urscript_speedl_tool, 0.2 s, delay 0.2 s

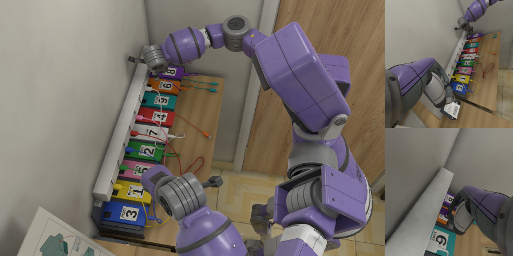R -136 1071 1006, -10 99 -4, 24 6 97, 0, tips 13 39 106, 19 52 109, 7 45 62, -11 43 55. L -65 812 379, 0 100 0, 58 0 -82, 5, tips 17 -32 106, 18 -62 108, 6 -43 74, -10 -41 66. Base. Camera 2078, 0 82 58, 100 0 0

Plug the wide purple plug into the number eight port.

speedl(in_tool([0.000, 0.000, 0.000, 0.00, 0.00, 0.00]), a=5) # right
rq_move(255) # right
set_thumb([0.000, 0.000, 0.000]) # right
set_index([0.000, 0.000, 0.000]) # right
set_middle([0.000, 0.000, 0.000]) # right
set_ring([0.000, 0.000, 0.000]) # right
speedl(in_tool([0.000, 0.000, 0.000, 0.00, 0.00, 0.00]), a=5) # left
rq_move(242) # left
set_thumb([0.000, 0.000, 0.000]) # left
set_index([0.000, 0.000, 0.000]) # left
set_middle([0.000, 0.000, 0.000]) # left
set_ring([0.000, 0.000, 0.000]) # left
set_base([0.002, 0.000, 0.00])
